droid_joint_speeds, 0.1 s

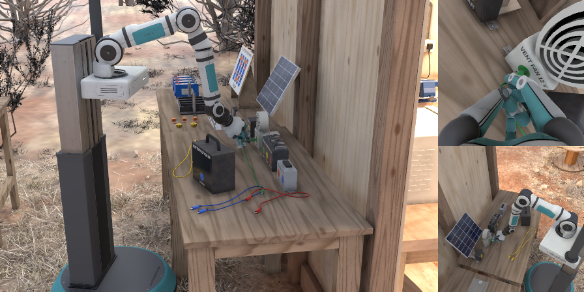R joints -13 63 107 147 38 -66, 626 222 45, 55 47 -69, 48 -85 -21, 29, tips 0 31 92, 2 -9 146, -3 8 146, -16 22 108, 17 4 108. Torso joints 872. Base. Camera 875 -2268 897, -14 93 -33, 99 15 -1

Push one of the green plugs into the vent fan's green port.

[-0.02, 0.07, 0.01, 0.24, 0.21, -0.17, 0.91, 0.000, 0.000, 0.000, 0.014, -0.004, 0.010, 0.011, 0.010, 0.015, 0.000, 0.000, 0.000, 0.000, 0.000, 0.000, 0.001, 0.000, 0.000, 0.00]
